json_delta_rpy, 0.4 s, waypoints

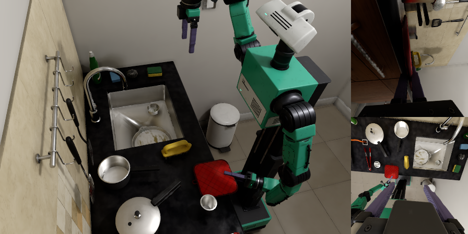R 370 -124 1476, 0 0 -100, 0 -100 0, 80. L 194 99 845, 86 -51 0, -1 0 100, 8. Camera 642 665 2015, -19 -63 -75, -97 25 3

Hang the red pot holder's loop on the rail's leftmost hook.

{"right": {"position": {"x": 0.4, "y": 0.1, "z": -0.2}}, "left": {"position": {"x": 0.0, "y": 0.0, "z": 40.0}, "rotation": {"roll": 0.4, "pitch": 0.7, "yaw": 0.1}, "grip": 0.01}}
